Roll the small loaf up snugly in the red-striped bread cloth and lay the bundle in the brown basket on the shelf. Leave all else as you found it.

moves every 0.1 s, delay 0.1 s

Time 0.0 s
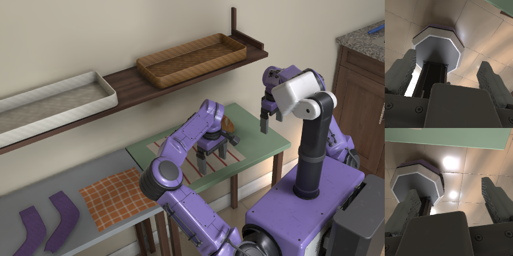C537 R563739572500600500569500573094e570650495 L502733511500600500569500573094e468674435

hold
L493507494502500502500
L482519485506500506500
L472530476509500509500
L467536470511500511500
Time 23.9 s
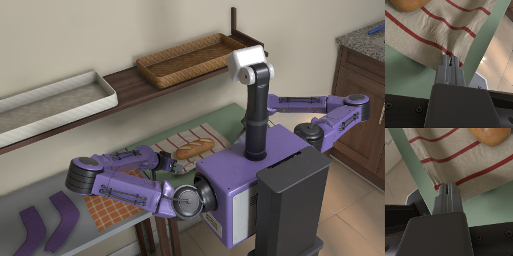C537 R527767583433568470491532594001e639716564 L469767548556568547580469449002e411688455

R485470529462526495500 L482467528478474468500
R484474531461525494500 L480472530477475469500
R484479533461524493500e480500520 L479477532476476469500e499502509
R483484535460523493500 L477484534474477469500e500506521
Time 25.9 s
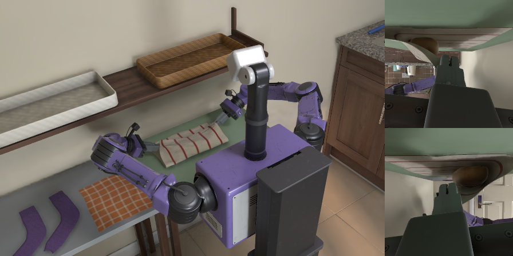C537 R507772621426550454557510418001e600715588 L444772586573551545452491587002e421699492

Re495501501
R499505499
hold
hold
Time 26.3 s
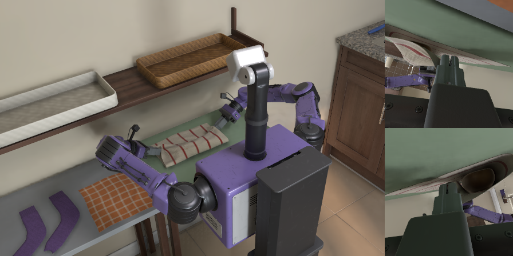C537 R506778621428553455544486412001e597716589 L445778587572553544440515579002e423701496

R500500500
R500500500500500500521 L500500500500500500520
hold
hold
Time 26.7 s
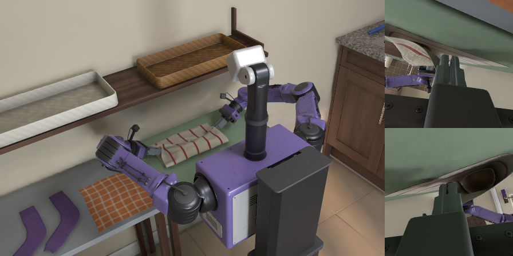C537 R506778621428553455544485411007e597716589 L445778587572554544440515579017e423701496

hold
R501499501 L499499499
R508493505 L492494495
R515488512501501499500 L483488492500499501500
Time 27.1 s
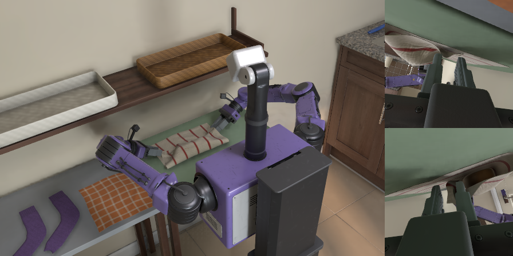C537 R506778621428553455544485411022e597716589 L445778587572554544440515579022e423701496

R515487524504508498500 L472487495501492504500
R511490535508517497500 L464490502502483509500
R504495546512525496500 L458496511503474513500
R500499551514529496500 L457500516503470515500
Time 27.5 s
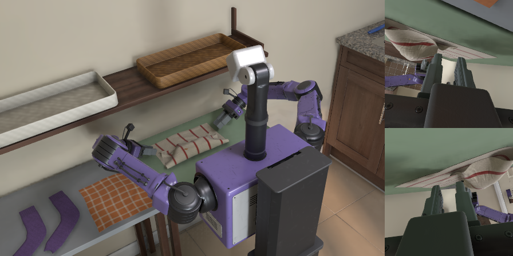C537 R509775627426556462538487408022e600713588 L438774586567556550434512574022e421697492

R498501540512523497500 L467501513502476512500
R499501524508515498500 L480501507
hold
hold
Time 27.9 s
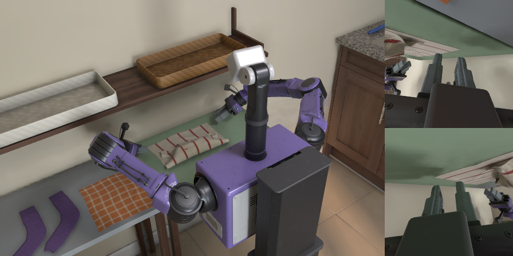C537 R509774640422561489513499401022e603710587 L427774590544562566416501555022e421691488

hold
hold
R490503498 L508503508
R481506496 L515505516
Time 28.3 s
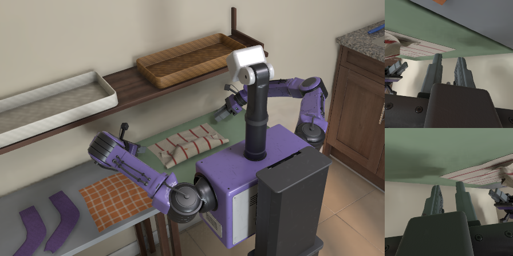C537 R509775641422562492510500401022e604709587 L426775590542562566415500553022e421691488

R473508494 L521508522
R471509494e481507506 L522508525501500500500
R471510493 L523509525
R473510493 L522509524
